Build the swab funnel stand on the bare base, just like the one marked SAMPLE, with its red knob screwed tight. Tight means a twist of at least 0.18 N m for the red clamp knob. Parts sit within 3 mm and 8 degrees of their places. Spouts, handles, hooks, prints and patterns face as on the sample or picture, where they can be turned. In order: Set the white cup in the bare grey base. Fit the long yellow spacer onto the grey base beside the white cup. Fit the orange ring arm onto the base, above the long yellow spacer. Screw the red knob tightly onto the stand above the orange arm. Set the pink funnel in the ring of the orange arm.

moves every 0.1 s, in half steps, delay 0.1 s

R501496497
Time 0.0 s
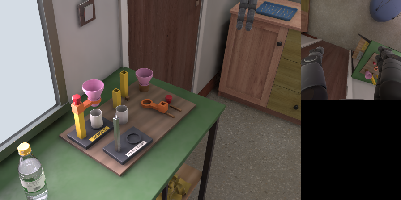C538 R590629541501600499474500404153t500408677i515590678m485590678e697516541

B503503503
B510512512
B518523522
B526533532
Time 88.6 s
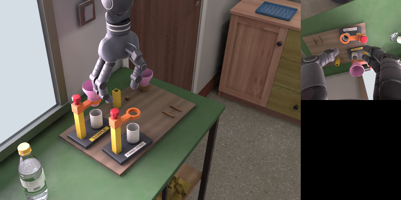C538 R485645453500600499422499438071t500453677i515546678m485546678e575526507

R524506595502472500500
R526512594502472500500e552512526
R527518596502474500500e550500516
R524516595504474501500
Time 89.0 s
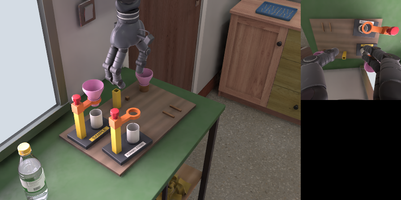C538 R491648478500600499439499421071t500453677i515546678m485546678e588528513

R524520595504472501500
R524524595502472500500
R526526592502474500500
R523528591504474499500
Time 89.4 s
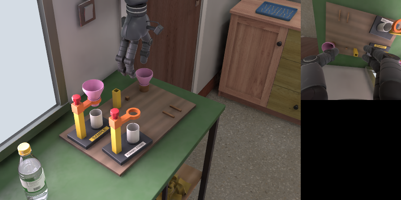C538 R496653496500600499454499411071t500453677i515546678m485546678e598534519

R523534591504474499500
R524538585502474501500
R521544573502480501500
R516546556504488499500
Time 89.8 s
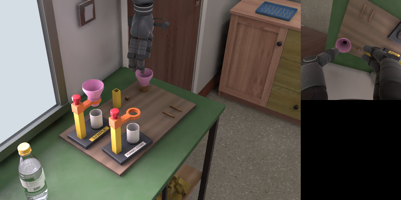C538 R500664516500600499473499404071t500453677i515546678m485546678e604541523

R508538531
R504526507
R503512497
R503500497500500502500
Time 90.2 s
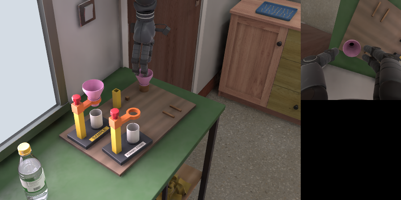C538 R501670519500600500474500404071t500453677i515546678m485546678e603544524

hold
R501496498
hold
hold
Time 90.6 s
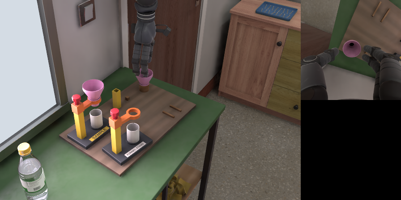C538 R501670519500600500474500404071t500453677i515546678m485546678e604545524

R500496498
hold
R501496498
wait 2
R501504496
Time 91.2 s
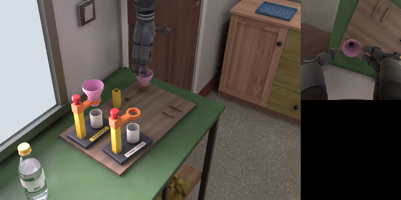C538 R501670519500600500474500404071t500453677i515546678m485546678e604544524

R501512496
R503520495
R503524495
R503522497
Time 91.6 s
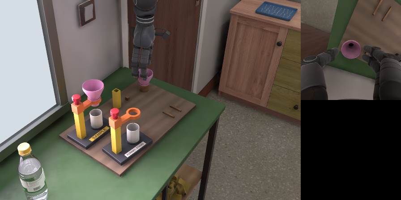C538 R501674518500600500474500404071t500453677i515546678m485546678e602547525

R501514498
R501504498
hold
Rt500504500i500496500m500496500
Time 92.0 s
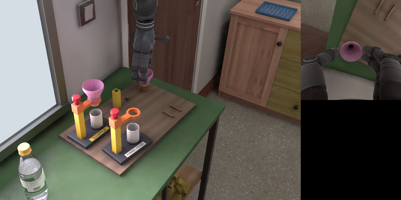C538 R501677518500600500474500404070t500453677i515545678m485545678e602548525

Rt500505500i500495500m500495500
Rt500505500i500495500m500495500
Rt500505500i500495500m500495500
Rt500505500i500495500m500495500
Rt500505500i500495500m500495500
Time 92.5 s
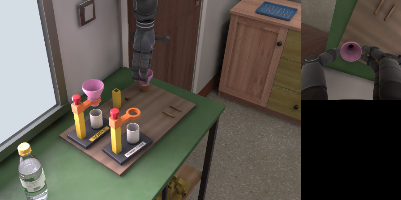C538 R501677518500600500474500404058t500459677i515540678m485539678e602548525

Rt500499500i500500499m500499500
Rt500504499i500497499m500497499
Rt500510498i500494499m500494499
Rt500514497i500491499m500491498
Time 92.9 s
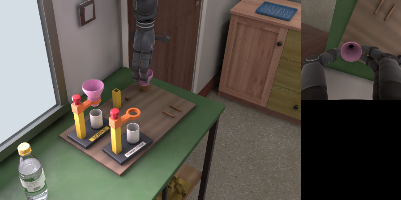C538 R501677518500600500474500404057t500460677i515539678m485538678e602548525

hold
Ri500490498m500490498
hold
hold
hold
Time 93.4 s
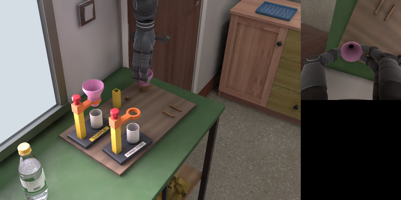C538 R501677518500600500474500404055t500461676i515538678m485538678e602548525

hold
R504498499
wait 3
R501482498
R501466498
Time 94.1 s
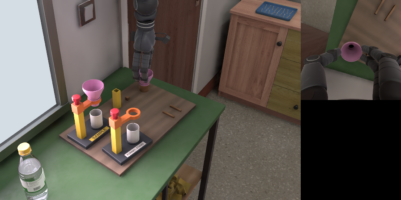C538 R501676519500600500474500404055t500461676i515538678m485538678e603547525

R502440491500498500500
R502422483500494500500
R497418466500482500500
R495426448500472500500
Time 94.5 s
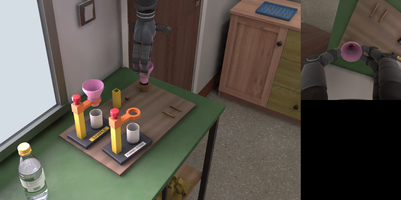C538 R500661515499600500480500402055t500461676i515538678m485538678e605540523

R495436431501466498500
R493444425500464498500
R492450421500464500500
R494456419500464500500
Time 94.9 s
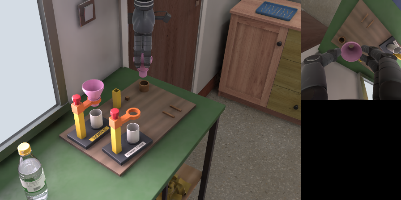C538 R499649499499600501507501400055t500461676i515538678m485538678e602529517

R493460415498464499500
R490464414498462500500
R490468414498462500500
R492470411498464500500
